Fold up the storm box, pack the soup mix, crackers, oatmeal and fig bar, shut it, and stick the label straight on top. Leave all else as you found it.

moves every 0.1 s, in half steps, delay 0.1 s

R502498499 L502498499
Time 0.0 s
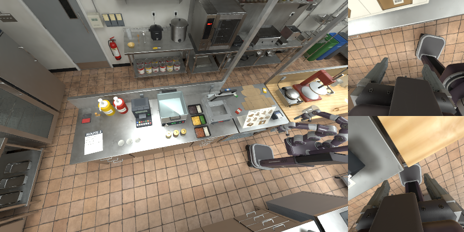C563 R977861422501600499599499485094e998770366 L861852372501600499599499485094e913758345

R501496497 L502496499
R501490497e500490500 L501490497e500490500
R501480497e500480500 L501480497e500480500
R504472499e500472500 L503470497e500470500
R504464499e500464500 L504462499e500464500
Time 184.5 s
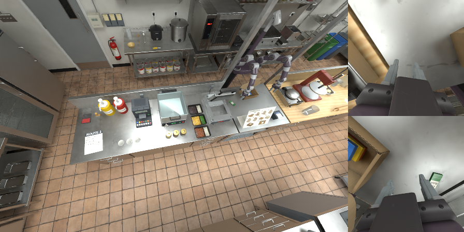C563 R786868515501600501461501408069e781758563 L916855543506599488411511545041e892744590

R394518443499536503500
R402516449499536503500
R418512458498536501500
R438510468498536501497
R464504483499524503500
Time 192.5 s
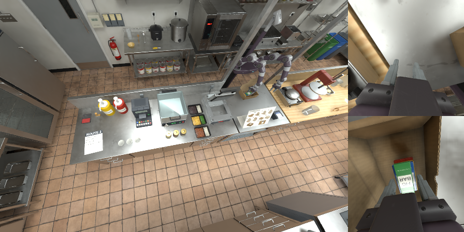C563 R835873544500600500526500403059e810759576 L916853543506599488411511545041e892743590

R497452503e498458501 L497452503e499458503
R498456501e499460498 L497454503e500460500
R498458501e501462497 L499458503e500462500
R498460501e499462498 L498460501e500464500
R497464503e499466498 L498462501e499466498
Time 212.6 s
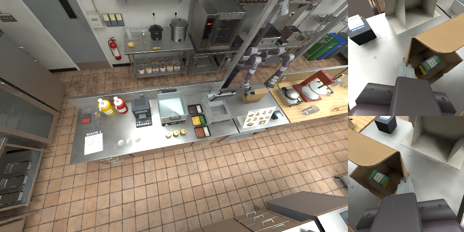C563 R805843513550570449433493426002e774737565 L876842527476570433409506540002e886734583

R522512535485562482500 L467514522479438507500
R525512529483560482500 L468514517478442510500
R524512526481556481500 L470516517476446510500
R520512527478548480500 L472516518474452509500
R512518528473534482500 L478522522470466506500
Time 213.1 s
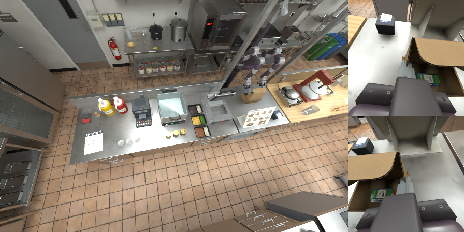C563 R810847520522556420404498472003e793744573 L868846532513555418401502486002e863744578

R505522528467520484500 L483528525465480502500
R498530526459508486500 L490536527460492495500
R496536525454500488500 L496540527454500490500
R493536523456496490500 L498540526458502489500
R495532521461496492500 L499536522463502490500
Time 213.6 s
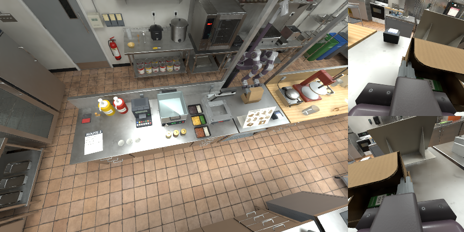C563 R811855526517523404401502483002e805769578 L865854538523523405403497476002e849770578

R496520514475498494500e478570533 L499524515477500493500
R499506509 L501510510
L502502506498498501500
hold
hold
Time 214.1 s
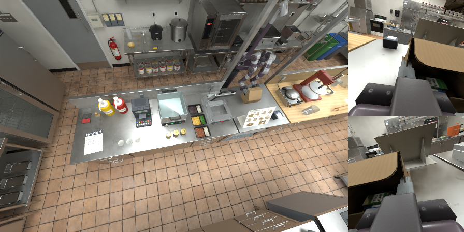C563 R810858529518509402402501482002e802785583 L865858540522509403403498478002e848786581

R499498498500496500500
R494498500501492502518
R489500517508488504500
R485504535520486504522
R486502545537486509500
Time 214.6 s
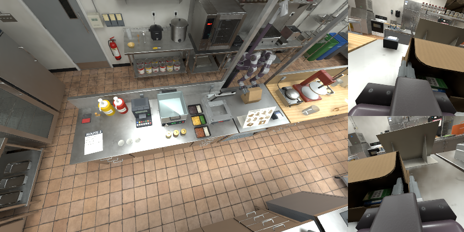C563 R808859531524513404403499476026e799784581 L865858540523508403403499477002e848787581

R483496548549484513500
R464486550555480519500
R448474552556474521494
R454432543552470522500 L498498501501500502500
R477396538545470520480
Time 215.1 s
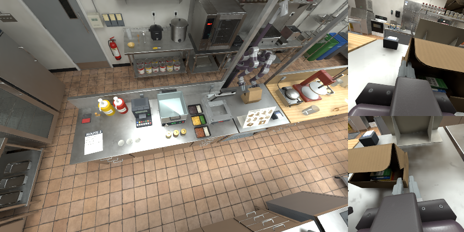C563 R799855544533557424408500460020e785759576 L865858540523508403403499477002e848787581

R528402533530476515500 L501498502
R579432526516484509500
R613456520508488506500
R624468517505488502500
R613484503504488501500
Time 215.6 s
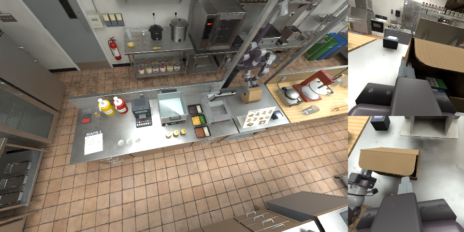C563 R813836550537574443416500446000e788726587 L865858540523509403403498477002e848786581

R595498486502488499500
R574508477499488498500
R559514475499488498500
R537522483 L503500501499502498500
R516530492500496500500 L502500506501506497518
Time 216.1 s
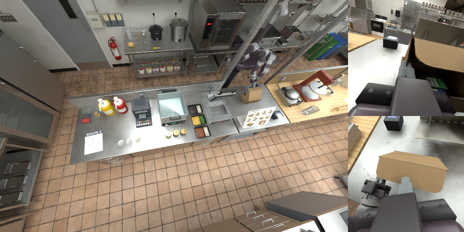C563 R832838546541574447421500439000e800727589 L865858540523509403403499477002e848786581

R504522501 L501502521510510499500
R501508502 L498504539520512504510
L495500548536514507500
L504494549549512506500
L555478536551502508500
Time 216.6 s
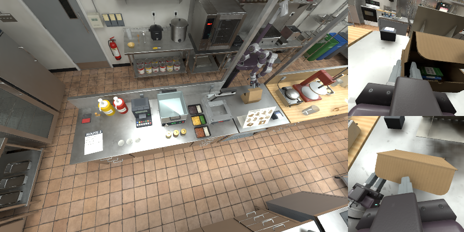C563 R834842545542574448422500438000e802731586 L865859548513528405401500487026e853781580

L601462516549492508494
L594456485551490508500
L558458459554494509490
L529464443556496508500
L518470437556496508490
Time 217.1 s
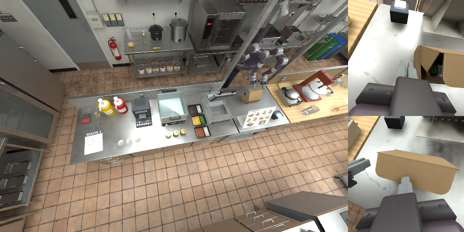C563 R835842545542574448422500438000e802731586 L882851546512568428402499483010e875746580

R496498501e512496481 L503488434547500507500e499444511
L489508436536504507500
L479514439531506504500
L477510445528506503500
L477502459522506503500
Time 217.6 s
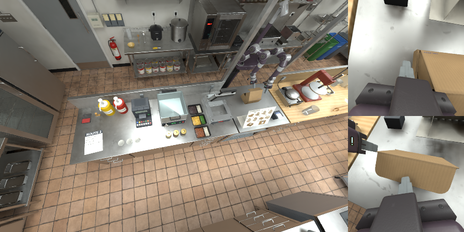C563 R834842545542574448422500438000e804730584 L881851529507590457401501485000e874734580

L479496471516506505500
L484494478514504504500
L485494480515504501500
L479488476519506500500
L470482468523510500500
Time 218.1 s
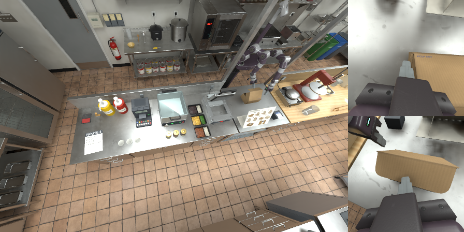C563 R834842545542574448422500438000e804730584 L877851521503596472401500489000e871736575

L461488467517532494500
L455500467508560487500
L450510466503574484500
L448514465500578483500
L447518468500578483500
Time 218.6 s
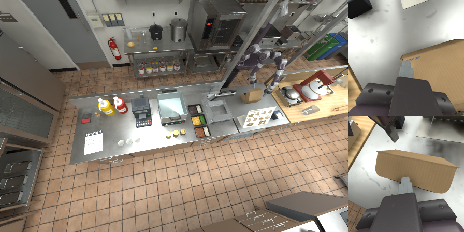C563 R834842545542574448422500438000e804730584 L866850512503598482406509533000e865742571

L447520468500578483500
L449522469500578483500
L450522471500576483500
L454524476500576483500
L459526480499574484500
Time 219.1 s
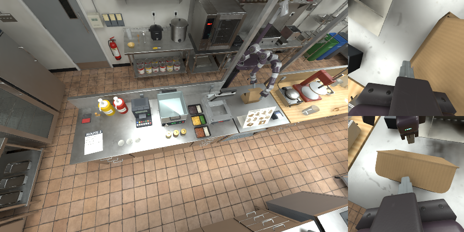C563 R834842545542574448422500438000e804730584 L853856503504598481452519586000e857754567

L466534488499550490500
L473544496
L481548500
L486546503e492542494
Re499500498 L489530510e492516494
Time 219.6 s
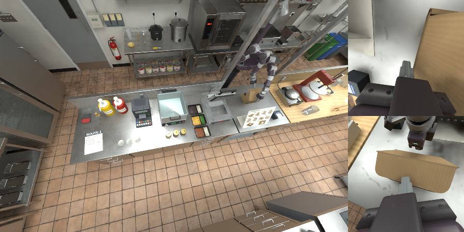C563 R834842545542574448422500438000e804730584 L846867500505598480480520596000e852766566

L492514520
L495504523
L497502522
L498502518
hold
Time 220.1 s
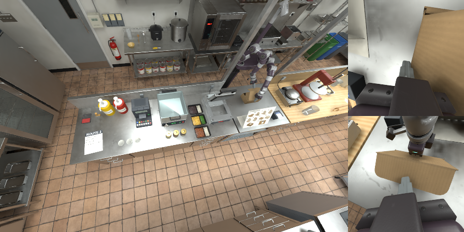C563 R834842545542574448422500438000e804730584 L844870504504598480479521596000e850766566

hold
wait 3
R502500499
hold
hold
hold
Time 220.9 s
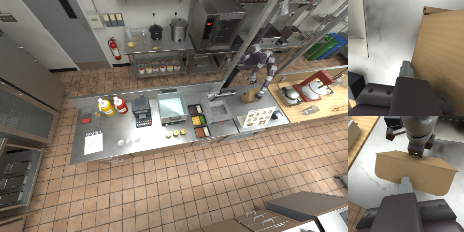C563 R834842545542574448422500438000e804731584 L844870505504598480479521596000e850765566

R498508501
R498518501
R501530496
R501534491
R503534490
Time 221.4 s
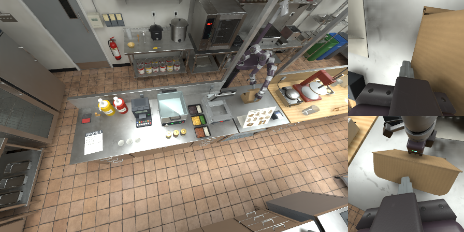C563 R834847544542574448422500438000e805734582 L844870505504598479479521596000e850765566

R502532493
R502530495
R502530495
R502526495
R501524497
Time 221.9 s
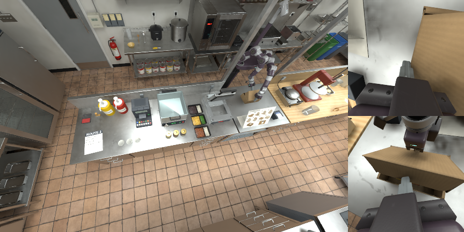C563 R835855542542574448422500438000e807742579 L844871505504598479479521596000e850765566

R499526504
R498528511
R497528516
R497526516
R497524516
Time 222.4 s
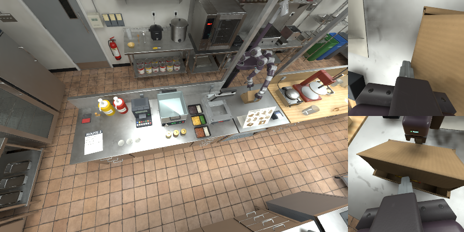C563 R834862544542574448422500438000e808749577 L844871505504598479479521595000e850765566

R497518516
R495502523
R495482527
R498450518
R501428502
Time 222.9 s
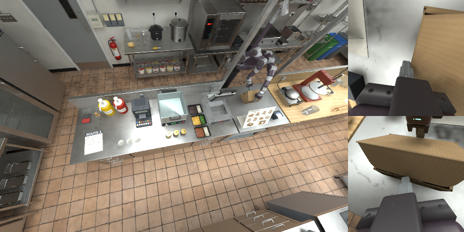C563 R833862549542574448422500438000e810751579 L844871505504598480479521596000e850765566

R505426479508502506500
R510438461514506510500
R516470437511504509500
R520502428
R510528456
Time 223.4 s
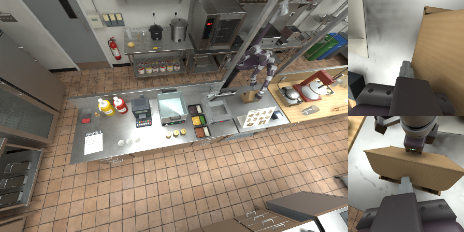C563 R835849542537580452420500440000e806735581 L844870505504598480479521596000e850765566

R502540499
R495546523
R496542520
R498540513
R500536506 L500498500
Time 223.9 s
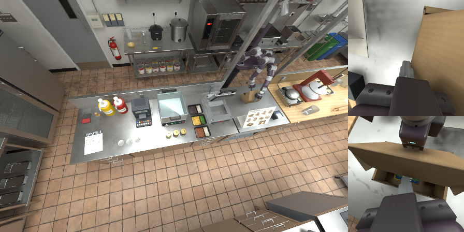C563 R835860540537580452420500440000e808744576 L844871505504598480479521596000e850765566

R499530504 L506490487500498500500
R498524505 L511476477
R498514505 L516440486
R499500504 L522410503497498499500
R499472504 L539404521
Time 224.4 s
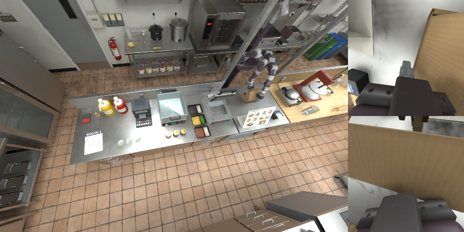C563 R835867540537580452420500440000e809751575 L847863502504598480478521595000e852763566

R498452507 L553420530
R499462504 L540454524
L517482511
hold
hold
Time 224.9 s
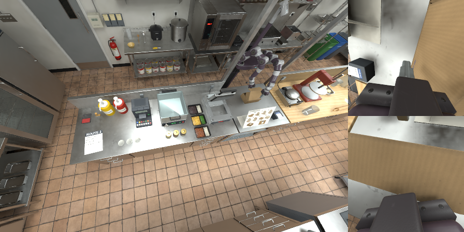C563 R835860541537580452420500440000e808745577 L855850506505598479478522595000e856745568

hold
hold
R499498504
R499498504
hold
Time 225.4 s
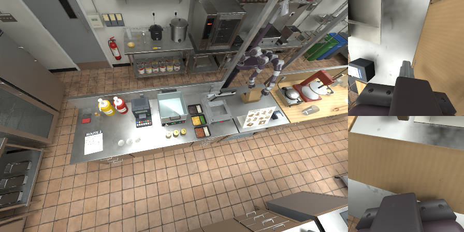C563 R835860541537580452420500440000e808745577 L855850506505598479478521595000e856745568

hold
L495488527511502509500
L489476554520502516500
L484470571524504521500
L485472573524504519500
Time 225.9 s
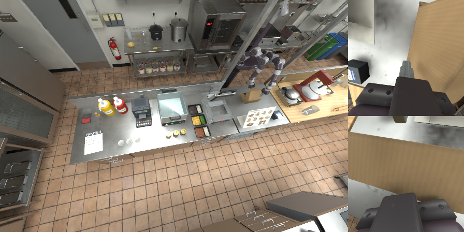C563 R835860541537580452420500440000e808745577 L853847513498599488477511597000e858742569

L487486555517502513500
R496498508 L493502536
R483492531497496499500 L495512523
R471482557497494497500 L497510516
R467458571 L498504511
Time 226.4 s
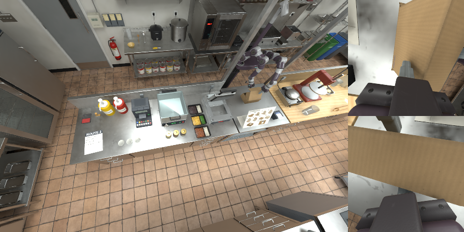C563 R833859545538579452421500438000e808744577 L851846523490599497478500598000e859737571

R470430572
R483402548
R494390519 L499500504
R506406475494502496500
R513438440489506491500
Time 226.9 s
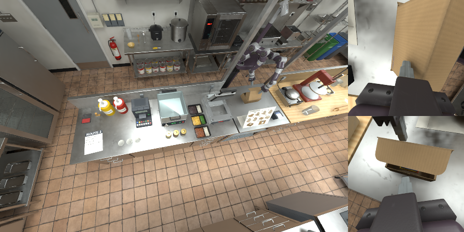C563 R828837556539578451422500438000e802726589 L851846524490599497478500598000e859737571

R517476426
R515502433
R510506461
R502500489
hold
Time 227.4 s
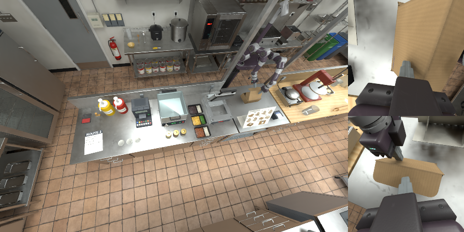C563 R831834541541575447420501440000e799723585 L851847524490599498478500598000e859737571

hold
hold
hold
R502500499 L500500500
L502500499
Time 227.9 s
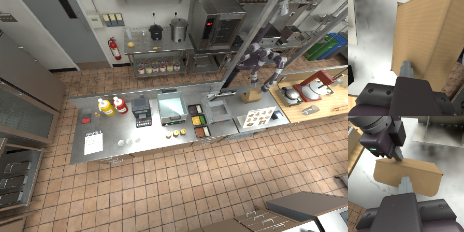C563 R831834541541574447420500440000e799723586 L851847524490599498478500598000e859737571

hold
hold
L499498503
hold
R499510503
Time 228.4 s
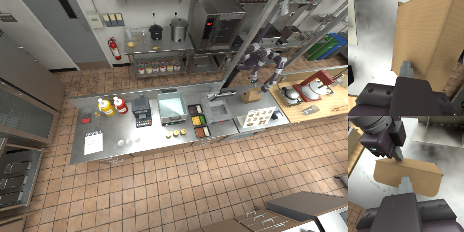C563 R832834541541574447420500440000e799723585 L851847524490599498478500598000e859737571

R498528505 L498500507
R498540507 L499502509
R498542507 L498504511
R500540506 L496506514
R498540505 L496506514
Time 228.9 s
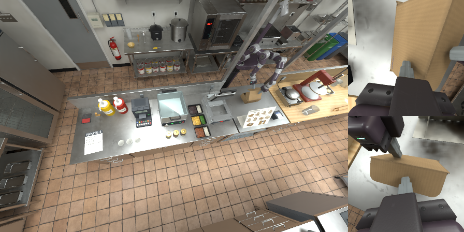C563 R831842542541574447420501440000e802730582 L851848525490599497478500598000e859737571

R498540505 L496508514
R498538507 L496510514
R497536510 L496512514
R499538509 L498512513
R499538509 L499512515
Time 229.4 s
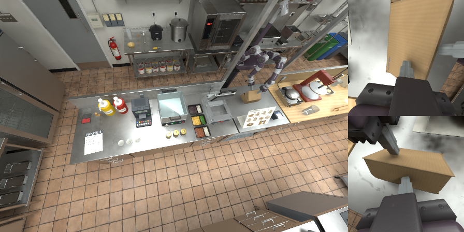C563 R831852543541574447420501440000e804739579 L850850528490599497478500598000e859737571

R499536509 L498514513
R498526507 L498510511
R499512503 L498504507
hold
L499498503500498500500
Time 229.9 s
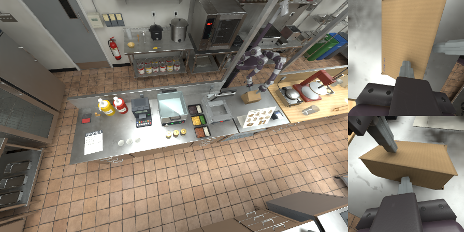C563 R831859545541574447420500440000e806747577 L850853530490599497478500598000e858738571

hold
hold
R501498497 L501498502500498500500
R502496495500502500500 L501498502500494500500
R504496492
